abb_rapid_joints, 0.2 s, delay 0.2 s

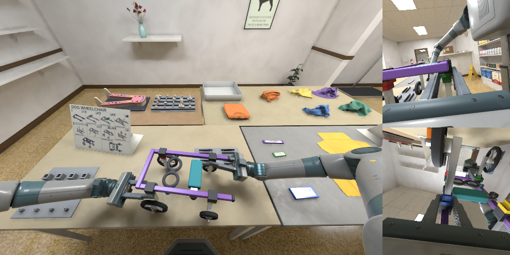R joints 67 50 -122 101 41 59 12, 481 -96 182, 12 96 24, -99 12 0, 34. L joints 53 65 -109 109 10 60 30, 341 155 176, -12 -97 19, -99 12 -1, 34. Torso joints 806. Base. Head 0 43. Camera 138 0 711, 73 0 -68, 0 -100 0
T_ROB_R: MoveAbsJ [67.2,50.2,-122.5,101.0,41.2,59.0,12.1], vmax, fine, tool0;
T_ROB_R: g_MoveTo 33.8;
T_ROB_L: MoveAbsJ [53.5,64.6,-108.6,109.3,9.7,59.8,30.0], vmax, fine, tool0;
T_ROB_L: g_MoveTo 33.8;
Set_torso [805.9];
Set_base [0.0,0.0,0.0];
Set_head [-0.1,42.8];

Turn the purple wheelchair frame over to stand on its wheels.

T_ROB_R: MoveAbsJ [64.6,48.6,-122.3,97.5,40.7,60.3,12.0], vmax, fine, tool0;
T_ROB_R: g_MoveTo 0.0;
T_ROB_L: MoveAbsJ [52.0,62.1,-109.9,105.6,10.6,61.9,27.3], vmax, fine, tool0;
T_ROB_L: g_MoveTo 0.0;
